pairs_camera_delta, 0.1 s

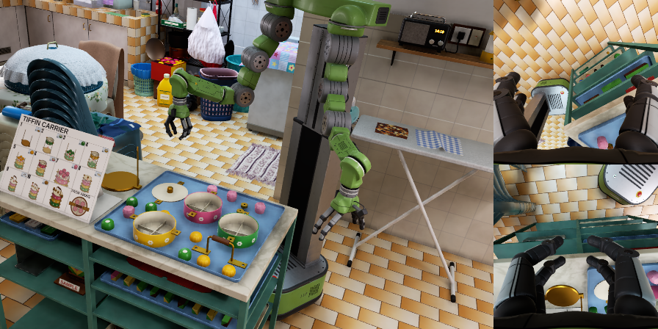R -311 -136 1969, -11 88 46, 90 29 -33, 35, tips 18 -26 147, 18 25 146, -18 25 146, -18 -26 146. L 314 226 1483, -11 88 45, -87 13 -47, 126, tips 18 88 138, 18 -88 138, -18 -88 138, -18 88 138. Base. Camera 1761, 11 -88 -46

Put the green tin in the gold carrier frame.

R: position x=+0 y=+0 z=-1 grip=+1 thumb thumb_x=+0 thumb_y=+0 thumb_z=+0 index index_x=+0 index_y=+0 index_z=+0 middle middle_x=+0 middle_y=+0 middle_z=+0 ring ring_x=+0 ring_y=+0 ring_z=+0 | L: position x=+0 y=+1 z=+0 thumb thumb_x=+0 thumb_y=+0 thumb_z=+0 index index_x=+0 index_y=+0 index_z=+0 middle middle_x=+0 middle_y=+0 middle_z=+0 ring ring_x=+0 ring_y=+0 ring_z=+0 | base forward=+41 left=-38 turn_left=+0.0
